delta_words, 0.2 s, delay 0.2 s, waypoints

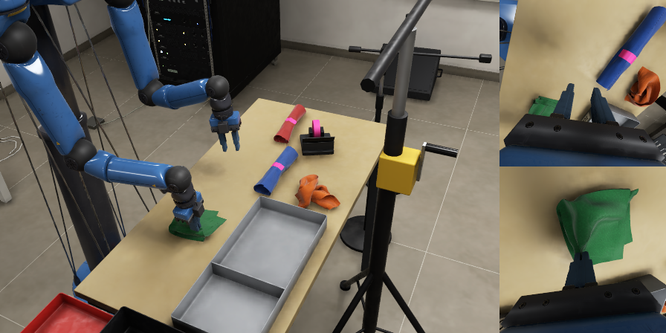R -237 1116 1177, 8 98 16, 42 -18 89, 2. L -122 1002 1440, 12 99 -7, 98 -13 -13, 33. Base. Camera 1165, -4 60 80, 100 6 0

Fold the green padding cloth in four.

R left 3 down 7 near 8 tipaway 3 cw 2 tipright 1 close 2 L right 0 tipaway 0 B500500500
